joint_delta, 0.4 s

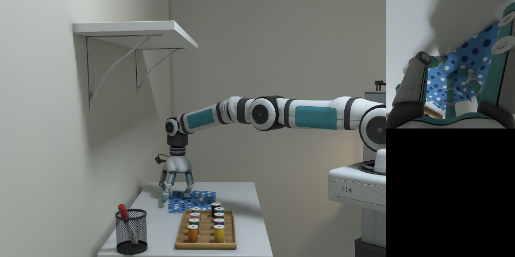R joints 85 80 25 1 74 139, 122 -758 968, 1 -1 -100, -71 71 -1, 39, tips 0 -28 146, 113 -37 129, 16 22 147, -16 23 146, -112 -36 130. Torso joints 801. Camera 1167 538 1410, -65 -75 -12, -75 66 -2

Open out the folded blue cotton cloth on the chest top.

R500501502499497500501t500500500i500500500m500500500r500500500l498500498
